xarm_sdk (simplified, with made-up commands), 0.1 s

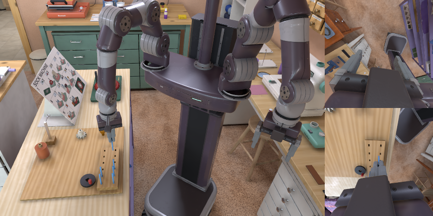R 373 -205 959, 2 0 -100, -77 63 -1, 4. L 273 390 1153, 0 0 -100, 0 -100 0, 94. Base. Camera 924 372 1738, -68 -40 -62, -53 85 3
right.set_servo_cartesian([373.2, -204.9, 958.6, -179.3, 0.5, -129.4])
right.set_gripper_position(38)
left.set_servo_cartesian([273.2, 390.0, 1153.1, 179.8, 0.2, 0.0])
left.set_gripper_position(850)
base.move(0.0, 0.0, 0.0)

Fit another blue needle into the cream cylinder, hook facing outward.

right.set_servo_cartesian([331.5, -247.2, 972.1, -179.7, 0.2, -111.9])
right.set_gripper_position(2)
left.set_servo_cartesian([272.9, 389.3, 1153.5, 179.9, 0.1, 0.0])
